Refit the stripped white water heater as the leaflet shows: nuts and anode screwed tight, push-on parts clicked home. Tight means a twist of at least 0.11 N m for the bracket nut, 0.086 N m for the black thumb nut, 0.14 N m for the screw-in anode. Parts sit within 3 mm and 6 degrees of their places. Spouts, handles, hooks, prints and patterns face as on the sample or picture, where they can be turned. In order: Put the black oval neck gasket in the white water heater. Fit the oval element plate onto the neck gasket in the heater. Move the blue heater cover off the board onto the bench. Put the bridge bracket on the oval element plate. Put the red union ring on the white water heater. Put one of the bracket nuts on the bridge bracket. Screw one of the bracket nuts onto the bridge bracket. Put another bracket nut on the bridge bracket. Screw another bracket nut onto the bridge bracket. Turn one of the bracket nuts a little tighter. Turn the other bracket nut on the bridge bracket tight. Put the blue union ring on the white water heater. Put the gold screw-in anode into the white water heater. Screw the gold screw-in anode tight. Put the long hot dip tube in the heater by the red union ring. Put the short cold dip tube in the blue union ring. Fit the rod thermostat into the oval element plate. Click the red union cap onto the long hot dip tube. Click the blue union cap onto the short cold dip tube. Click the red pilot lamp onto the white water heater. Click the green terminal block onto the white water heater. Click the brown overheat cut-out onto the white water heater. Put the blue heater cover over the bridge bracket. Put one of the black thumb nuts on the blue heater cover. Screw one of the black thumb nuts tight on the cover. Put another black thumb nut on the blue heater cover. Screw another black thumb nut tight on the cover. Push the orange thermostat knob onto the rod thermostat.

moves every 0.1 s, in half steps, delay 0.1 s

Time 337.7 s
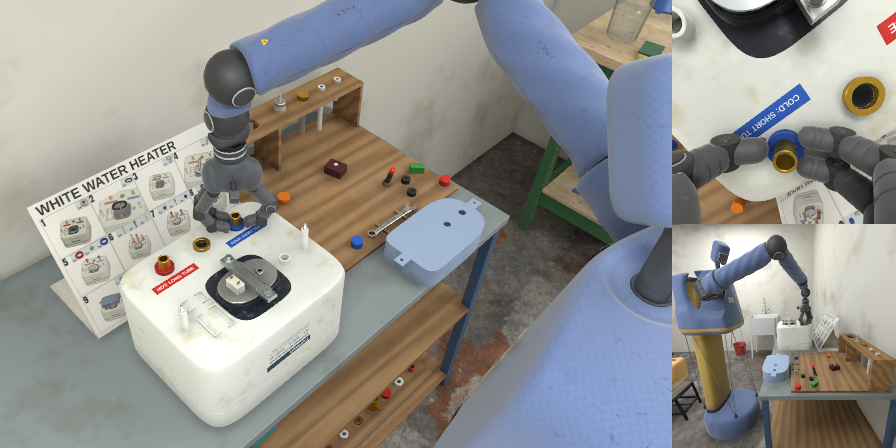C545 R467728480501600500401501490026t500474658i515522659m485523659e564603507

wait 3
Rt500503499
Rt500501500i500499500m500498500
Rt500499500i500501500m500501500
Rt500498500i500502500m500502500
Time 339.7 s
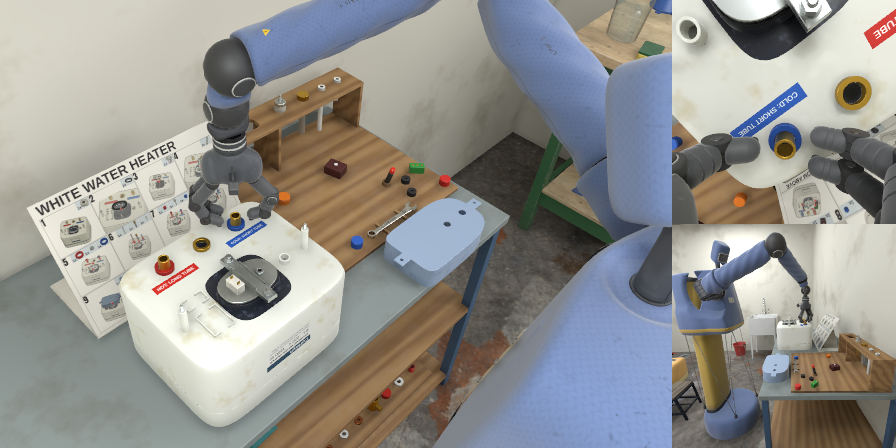C545 R467723480501600500401501490044t500467658i515533660m485534660e566600507

hold
hold
R500496496
R502496494 B501500500
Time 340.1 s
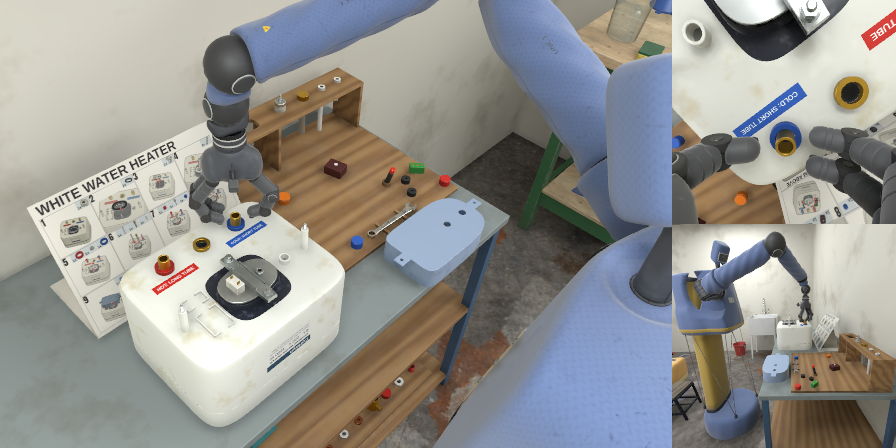C545 R467722480501600500401501490043t500467658i515532660m485532660e566600506

R505496492 B503500500
R507498488 B506500500
R511500485 B509500500
R513500481 B511500500
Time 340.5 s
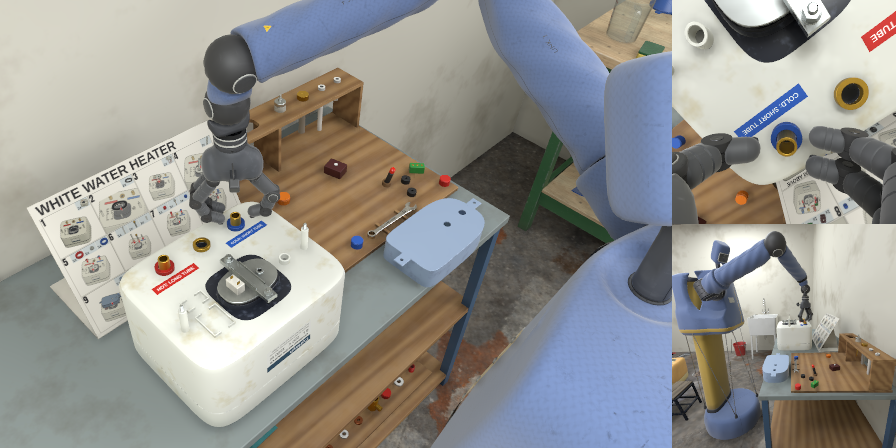C545 R468722480501600500401501490043t500467658i515532660m485532660e565600509

R515498479 B512500500
R518496475e506496502 B514500500
R522496475e508494501 B515500500
R520496475 B515500500
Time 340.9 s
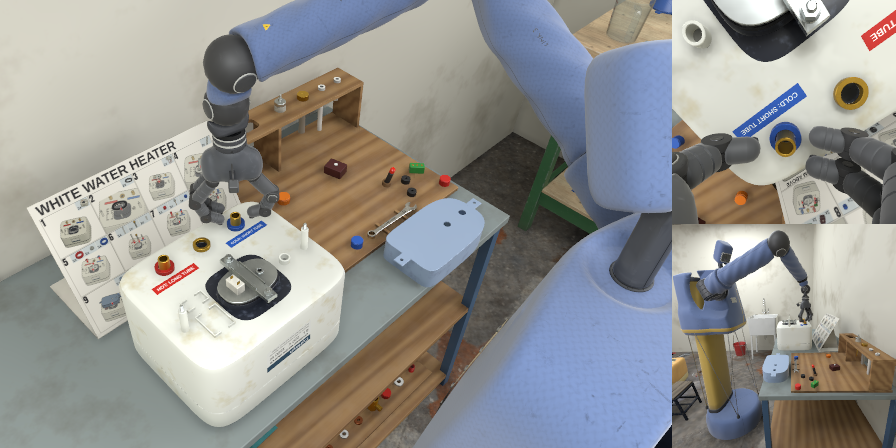C545 R468722480501600500401501490043t500467658i515532660m485532660e563599513

R519498477 B515500500
R519496477 B514500500
R517498479 B513500500
R515498479 B511500500
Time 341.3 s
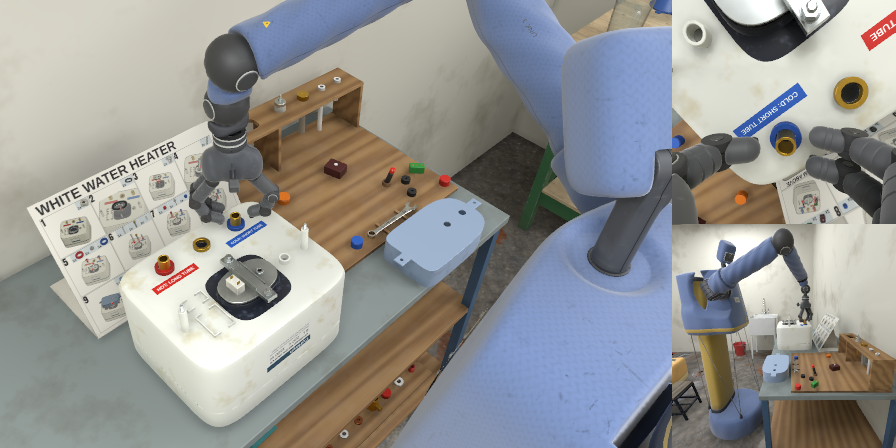C545 R467722480501600500401501490043t500467658i515532660m485532660e561599518

R513496483 B509500499
R509496487 B507500500
R505496490 B505500500
hold
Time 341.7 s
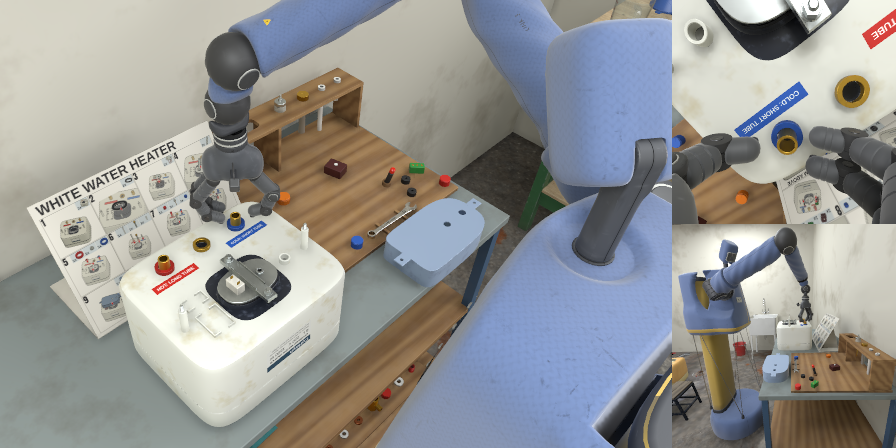C545 R468722480501600500400501490043t500467658i515532660m485532660e560599521

R500498496
hold
hold
hold
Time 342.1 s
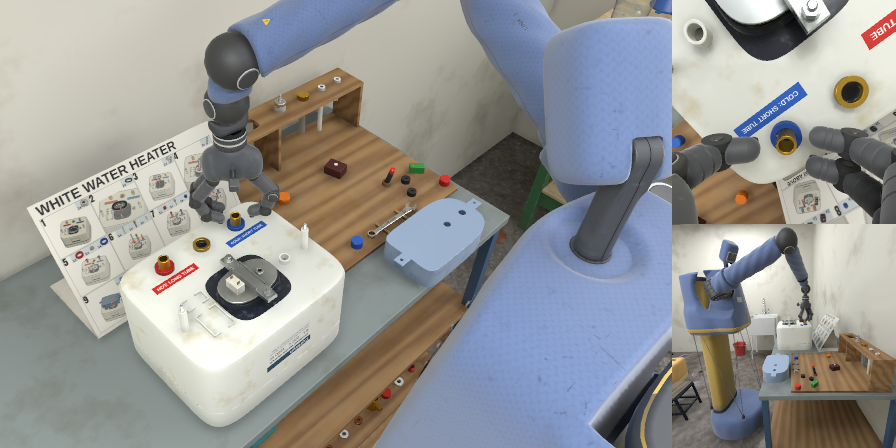C545 R468722480501600500400501490043t500467658i515532660m485532660e559599522

R503490510500496500500
R508480526500492500500t500503500i500496500m500497500
R513472549500484500500i500498499m500498499
R519472571500476500500t500503500i500497500m500497500
